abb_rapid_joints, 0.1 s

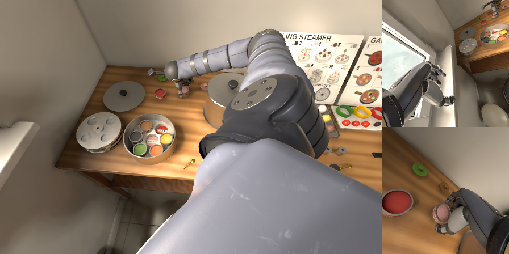R joints 42 70 -71 91 34 -73 101, 463 -541 904, -9 -4 -100, 41 -91 0, 44, tips 15 6 124, 15 87 125, 7 43 75, -10 40 66, -21 39 59. L joints 72 77 -45 127 97 -78 11, 420 260 1255, 0 0 -100, -77 63 0, 40, tips 15 -9 124, 15 -84 126, 6 -44 74, -10 -40 66, -21 -39 59. Torso joints 831. Base. Head -56 58. Camera 89 -57 1528, 30 -44 -85, -83 -56 0
T_ROB_R: MoveAbsJ [41.8,70.4,-70.7,91.2,34.1,-72.6,100.7], vmax, fine, tool0;
T_ROB_R: g_MoveTo 43.7;
T_ROB_R: Set_thumb [15.2,6.3,124.2];
T_ROB_R: Set_index [14.7,86.8,125.4];
T_ROB_R: Set_middle [6.6,43.2,74.5];
T_ROB_R: Set_ring [-9.8,40.1,66.0];
T_ROB_R: Set_little [-21.0,38.9,59.4];
T_ROB_L: MoveAbsJ [72.5,77.2,-45.3,126.6,96.9,-78.1,10.7], vmax, fine, tool0;
T_ROB_L: g_MoveTo 39.6;
T_ROB_L: Set_thumb [15.3,-9.3,124.3];
T_ROB_L: Set_index [15.4,-84.3,125.5];
T_ROB_L: Set_middle [6.2,-43.5,74.2];
T_ROB_L: Set_ring [-9.8,-40.2,65.8];
T_ROB_L: Set_little [-21.3,-39.4,59.3];
Set_torso [831.3];
Set_base [0.0,0.0,0.0];
Set_head [-55.9,58.0];

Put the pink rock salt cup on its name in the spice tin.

T_ROB_R: MoveAbsJ [41.5,70.0,-70.8,90.5,33.8,-72.1,100.9], vmax, fine, tool0;
T_ROB_R: g_MoveTo 26.3;
T_ROB_R: Set_thumb [15.2,17.8,124.2];
T_ROB_R: Set_index [15.5,75.4,125.4];
T_ROB_R: Set_middle [6.6,43.1,74.5];
T_ROB_R: Set_ring [-9.9,40.1,65.4];
T_ROB_R: Set_little [-21.1,39.5,59.2];
T_ROB_L: Set_thumb [15.3,-9.5,124.3];
T_ROB_L: Set_index [15.4,-83.8,125.5];
T_ROB_L: Set_middle [6.2,-43.5,74.3];
T_ROB_L: Set_ring [-9.9,-40.1,65.4];
T_ROB_L: Set_little [-21.1,-39.4,59.3];
Set_base [-0.1,0.0,0.0];
